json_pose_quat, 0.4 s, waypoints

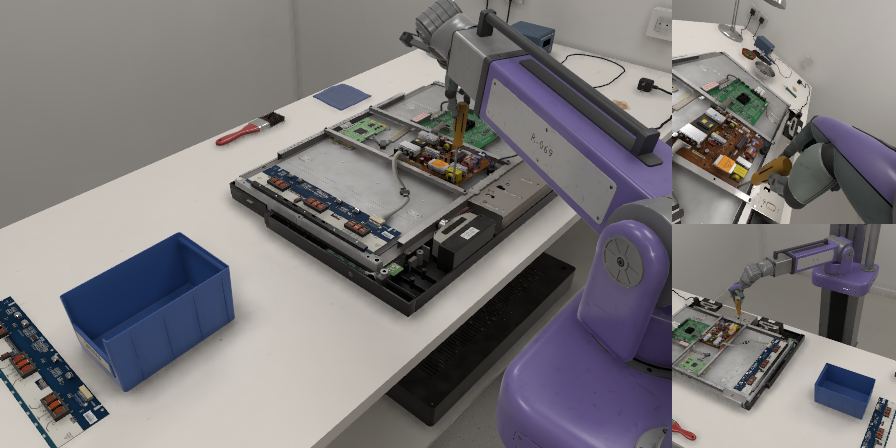R 570 -340 1050, 0 1 -100, -6 -100 -1, 2, tips 17 30 122, 16 62 122, 7 32 70, -8 29 64, -17 31 57. Camera -46 626 1596, 57 -56 -59, -71 -70 -2
{"arm": {"position": [0.570, -0.340, 1.050], "rotation": [0.003, -0.999, 0.032, 0.001], "gripper": 0.002, "thumb": [0.017, 0.030, 0.122], "index": [0.016, 0.062, 0.122], "middle": [0.007, 0.032, 0.070], "ring": [-0.008, 0.029, 0.064], "little": [-0.017, 0.031, 0.057]}}

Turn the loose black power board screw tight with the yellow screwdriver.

{"arm": {"position": [0.568, -0.339, 1.050], "rotation": [0.001, -0.920, -0.391, -0.003], "gripper": 0.000, "thumb": [0.020, 0.062, 0.106], "index": [0.022, 0.032, 0.110], "ring": [-0.008, 0.029, 0.063], "little": [-0.016, 0.031, 0.057]}}
